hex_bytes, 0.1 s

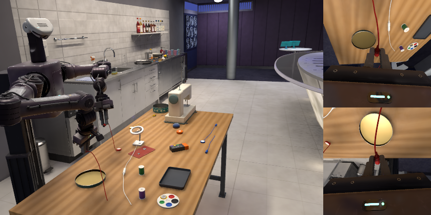R -378 531 1114, -23 90 37, -49 22 -85, 13. L -328 482 1338, 12 90 -42, 95 -22 -20, 13. Base. Camera 1531, -1 29 96, 100 3 0

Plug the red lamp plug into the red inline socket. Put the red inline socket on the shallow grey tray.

81D70276886282583EFFF7F18847787A58267E5FFF800800800
